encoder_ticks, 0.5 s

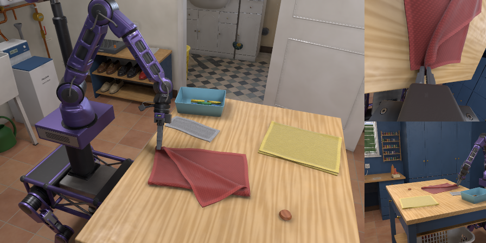R joints -29 25 -18 125 -38 39 32, 426 -27 894, 10 -49 -87, 17 -85 50, 4. Torso joints 87. Camera 837 -842 1626, -29 78 -56, 94 35 0
1718,2328,1846,3465,1618,2489,2417,4,87

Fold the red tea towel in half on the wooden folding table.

1723,2328,1843,3468,1615,2482,2415,32,87
